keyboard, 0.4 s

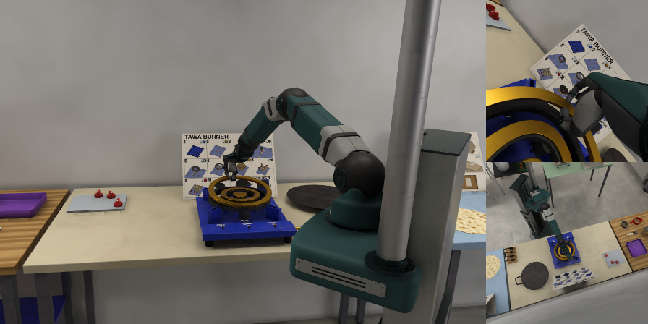R -40 511 1629, -7 99 16, -38 -17 91, 5, tips 17 32 107, 19 60 109, 6 45 62. Base. Camera 1464, 1 26 97, 100 -3 0

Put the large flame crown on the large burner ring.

> f6 w1 k1 x5
